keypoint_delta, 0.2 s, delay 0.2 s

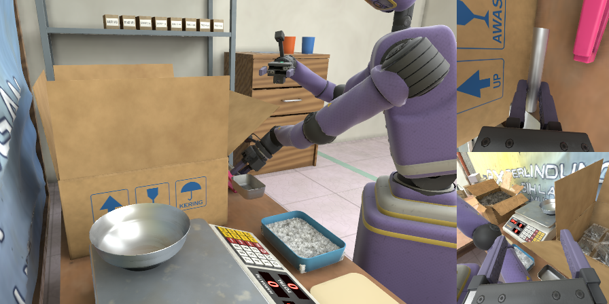R 135 89 978, -34 7 -94, -94 -1 34, 68. L 33 401 974, -72 69 -6, 64 71 30, 15. Camera 490, 1 32 95, 100 -2 0

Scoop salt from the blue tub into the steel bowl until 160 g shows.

R500499500501501500501501500 L508494490485485508505507516
